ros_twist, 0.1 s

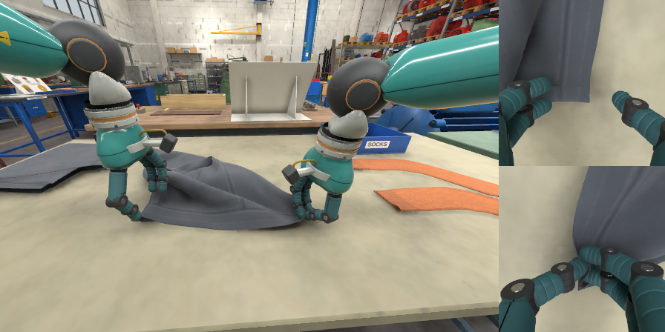R 466 -144 22, 14 6 -99, 92 37 16, 0, tips 0 -2 141, 12 6 144, -12 6 144. L 492 172 58, 8 -1 -100, -99 13 -8, 59, tips 0 39 145, 12 -38 146, -12 -38 147. Base. Head -4 27. Camera 200 -6 270, 89 -6 -45, -7 -100 0

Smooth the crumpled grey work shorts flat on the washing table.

right_twist: {linear: {x: 0.000, y: 0.000, z: 0.000}, angular: {x: 0.00, y: 0.00, z: 0.00}}
right_gripper: {position: 0.000}
right_thumb: {thumb_x: 0.000, thumb_y: 0.000, thumb_z: 0.000}
right_index: {index_x: 0.000, index_y: 0.000, index_z: 0.000}
right_middle: {middle_x: 0.000, middle_y: 0.000, middle_z: 0.000}
left_twist: {linear: {x: 0.017, y: 0.008, z: -0.063}, angular: {x: -0.01, y: 0.00, z: 0.06}}
left_gripper: {position: 0.060}
left_thumb: {thumb_x: 0.000, thumb_y: 0.000, thumb_z: 0.000}
left_index: {index_x: 0.000, index_y: 0.000, index_z: 0.000}
left_middle: {middle_x: 0.000, middle_y: 0.000, middle_z: 0.000}
cmd_vel: {linear: {x: 0.000, y: 0.000}, angular: {z: 0.00}}
head: {pan: 0.00, tilt: 0.00}
